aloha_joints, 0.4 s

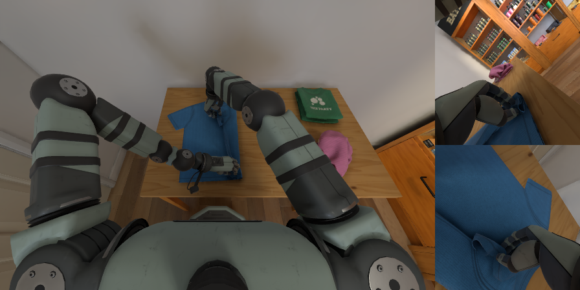R joints 105 -21 15 38 13 -61 -75, 596 -2 24, 0 -54 -84, 8 84 -54, 11, tips 13 30 103, 18 53 105, 4 53 104, -12 55 103. L joints 111 21 31 133 -25 15 -96, 306 -52 23, 1 -40 -92, -11 91 -39, 7, tips 13 -30 104, 18 -50 106, 3 -51 105, -11 -52 103. Torso joints 647. Base. Head 0 60. Camera 122 1 563, 49 0 -87, 0 -100 0
[1.937, 0.360, 0.542, 2.320, -0.436, 0.268, -1.684, 0.09, 0.013, -0.030, 0.104, 0.018, -0.050, 0.106, 0.003, -0.051, 0.105, -0.011, -0.052, 0.103, 1.830, -0.368, 0.254, 0.665, 0.230, -1.059, -1.302, 0.13, 0.013, 0.030, 0.103, 0.018, 0.053, 0.105, 0.004, 0.053, 0.104, -0.012, 0.055, 0.103, 0.647, 0.000, 0.000, 0.000, 0.001, 1.049]

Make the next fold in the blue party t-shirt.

[1.970, 0.319, 0.561, 2.318, -0.394, 0.289, -1.617, 0.27, 0.012, -0.022, 0.104, 0.018, -0.057, 0.105, 0.003, -0.056, 0.105, -0.010, -0.057, 0.102, 1.840, -0.340, 0.289, 0.689, 0.215, -1.037, -1.304, 0.33, 0.012, 0.020, 0.104, 0.018, 0.059, 0.106, 0.003, 0.059, 0.105, -0.011, 0.059, 0.102, 0.647, 0.000, 0.000, 0.000, 0.001, 1.049]
